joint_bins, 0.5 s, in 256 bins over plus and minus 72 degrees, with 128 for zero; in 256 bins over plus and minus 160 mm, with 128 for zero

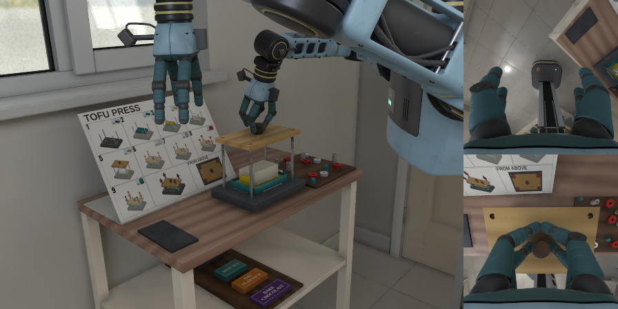R joints 71 90 -68 130 -105 89 -11, 402 -378 200, 23 -18 -96, -63 -77 0, 0, tips 19 -6 130, 19 7 131, -19 19 131, -19 -18 131. L joints 119 24 -99 80 -65 97 -34, 495 86 347, 0 0 -100, 0 -100 0, 112, tips 19 66 131, 19 -66 131, -19 -66 131, -19 66 131. Torso joints 688. Base. Camera 335 778 489, 11 -95 -31, -99 -10 -3

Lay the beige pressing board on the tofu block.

123 128 124 128 122 122 130 0 128 128 128 128 128 128 128 128 128 128 128 128 128 128 128 128 128 128 128 255 128 128 128 128 128 128 128 128 128 128 128 128 128 128 128 128
